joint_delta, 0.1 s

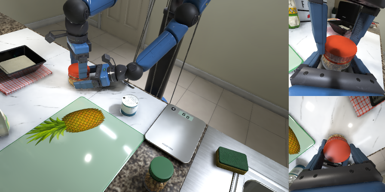R joints -13 37 54 0 -90 -141, 632 -89 72, 0 0 -100, -45 -89 0, 81. L joints -16 27 31 101 -40 61, 629 -86 26, 52 -80 -30, -84 -54 0, 87. Torso joints 845. Camera 1090 381 549, -70 -26 -66, -50 84 19

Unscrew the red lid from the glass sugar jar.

R500499507501492499486 L499501498502501499487
